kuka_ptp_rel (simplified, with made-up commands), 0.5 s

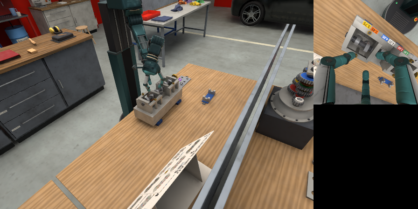R joints 36 53 88 -34 -111 -147, 471 -358 240, 0 0 -100, 1 100 0, 60, tips 0 -39 153, 33 19 153, -33 19 153. Torso joints 650. Base. Camera 980 -1013 799, -46 61 -65, 83 56 -6

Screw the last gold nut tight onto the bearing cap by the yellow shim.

PTP_REL {A1 -0.07, A2 -0.23, A3 0.14, A4 -0.02, A5 0.04, A6 0.09}
GRIP(59.9)
SET_torso({t1 34.3})
